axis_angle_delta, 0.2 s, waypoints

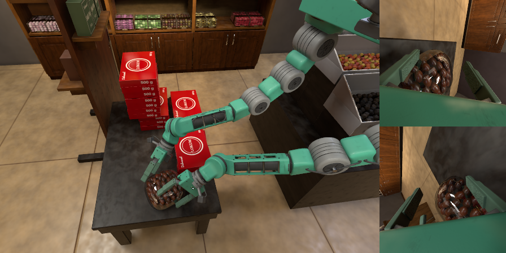R 735 -251 119, 68 23 -70, -51 -53 -68, 104. L 702 -114 111, 82 -10 -57, 49 -38 78, 104. Base. Camera 823 226 940, -34 -58 -74, -88 48 3

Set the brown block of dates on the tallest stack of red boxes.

right position: 0.1 1.4 4.1; rotation: 0.98 0.18 0.02 3.9
left position: 0.6 -1.7 6.0; rotation: -0.93 -0.33 -0.15 5.0
base: 0.0 0.0 0.0
